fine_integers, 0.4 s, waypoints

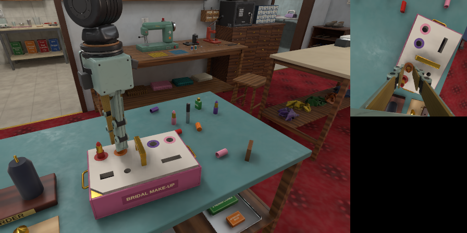R 723 659 127, 0 0 -100, -99 -15 0, 30. Camera 228 739 478, 76 -41 -50, -47 -88 0
72304,65877,12715,23855,-20405,-42,2966

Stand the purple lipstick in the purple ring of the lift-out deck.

73120,63555,17730,23786,-20433,-44,2966
